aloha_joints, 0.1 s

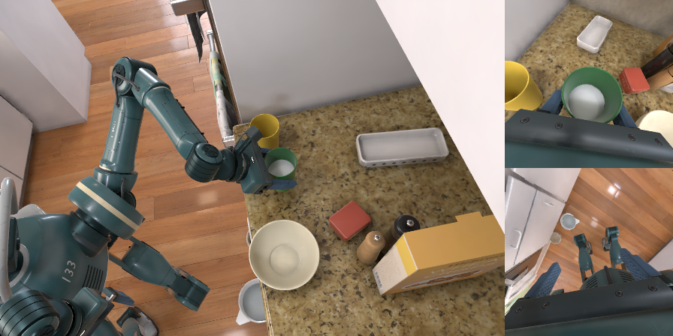R joints 138 9 -88 91 -42 97 -93, 286 39 123, 0 0 -100, 0 -100 0, 110. L joints 23 127 -7 121 -100 75 -99, 383 512 95, 48 60 -64, 79 -62 1, 69. Torso joints 185. Camera 608 222 797, -36 32 -88, 81 57 -13
[0.400, 2.217, -0.127, 2.117, -1.747, 1.304, -1.737, 0.63, 2.414, 0.153, -1.536, 1.596, -0.727, 1.688, -1.630, 1.00, 0.185]

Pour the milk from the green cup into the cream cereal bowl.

[0.516, 2.214, -0.119, 2.144, -1.674, 1.289, -1.879, 0.59, 2.415, 0.153, -1.536, 1.597, -0.727, 1.688, -1.629, 1.00, 0.185]
